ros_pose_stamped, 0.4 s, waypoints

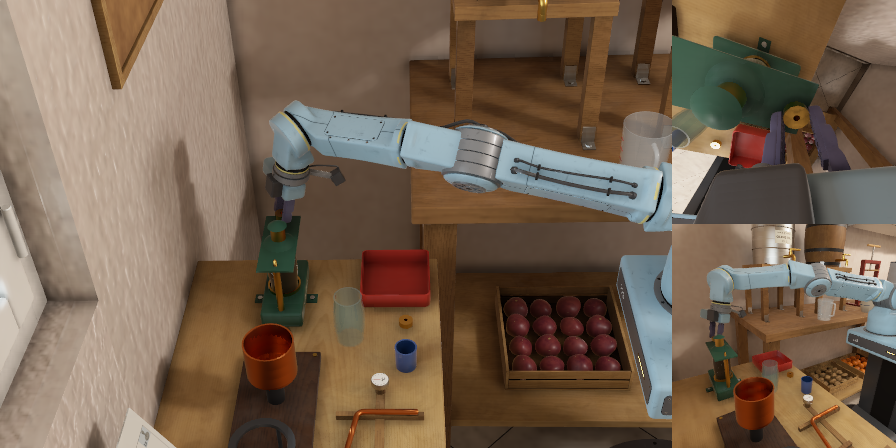R 804 -160 169, 19 3 -98, 52 -85 7, 25. Camera 544 1181 1224, 10 -78 -62, -100 -7 -6
pose: {position: {x: 0.8043, y: -0.1598, z: 0.1693}, orientation: {x: 0.957, y: 0.272, z: 0.098, w: 0.011}}
gripper: {position: 0.0253}

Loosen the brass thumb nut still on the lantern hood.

pose: {position: {x: 0.8003, y: -0.1672, z: 0.1668}, orientation: {x: 0.761, y: 0.643, z: 0.045, w: 0.069}}
gripper: {position: 0.0167}
